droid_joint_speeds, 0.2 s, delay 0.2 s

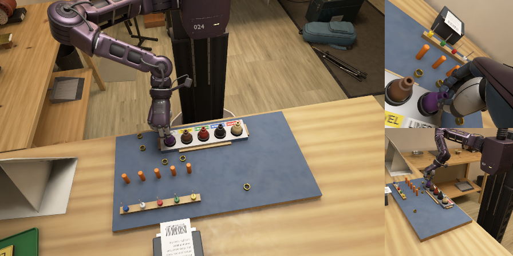R joints 109 53 -129 130 41 -71 106, 463 -193 97, 5 -1 -100, 97 -25 5, 6, tips 13 29 104, 20 49 105, 6 47 105, -8 34 50, -18 34 45. Torso joints 682. Base. Camera 914 -144 719, -59 4 -81, 15 99 -6

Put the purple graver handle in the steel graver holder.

[-0.01, 0.00, 0.00, 0.00, -0.01, 0.00, 0.01, 1.00, 0.000, 0.000, 0.000, 0.000, 0.000, 0.000, 0.000, 0.000, 0.000, 0.000, 0.000, 0.000, 0.000, 0.000, 0.000, 0.000, 0.000, 0.000, 0.00]
